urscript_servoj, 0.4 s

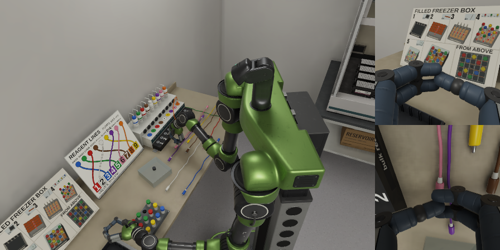R joints 53 1 108 23 -71 158, 394 -543 841, 11 7 -99, -87 49 -6, 0, tips 0 0 123, 12 2 127, -12 1 127. L joints -6 2 91 81 -40 6, 689 91 953, 100 -9 -2, -9 -99 -7, 0, tips 0 5 128, 12 -4 131, -12 -4 131. Torso joints 616. Base. Camera 234 731 2121, 4 -75 -67, -100 1 -7
servoj([0.9317, 0.0089, 1.8902, 0.3964, -1.2323, 2.7578]) # right
rq_move(255) # right
set_thumb([0.000, 0.000, 0.123]) # right
set_index([0.012, 0.002, 0.127]) # right
set_middle([-0.012, 0.001, 0.127]) # right
servoj([-0.0981, 0.0319, 1.5844, 1.4221, -0.6962, 0.0976]) # left
rq_move(255) # left
set_thumb([0.000, 0.005, 0.128]) # left
set_index([0.012, -0.004, 0.131]) # left
set_middle([-0.012, -0.004, 0.131]) # left
set_torso([0.616])
set_base([0.000, 0.000, 0.0000])

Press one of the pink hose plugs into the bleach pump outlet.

rq_move(201) # right
set_thumb([0.000, -0.024, 0.128]) # right
set_index([0.012, 0.021, 0.131]) # right
set_middle([-0.012, 0.023, 0.131]) # right
set_thumb([0.000, 0.006, 0.128]) # left
set_index([0.012, -0.003, 0.130]) # left
set_middle([-0.012, -0.003, 0.130]) # left
set_base([0.000, 0.000, 0.0002])
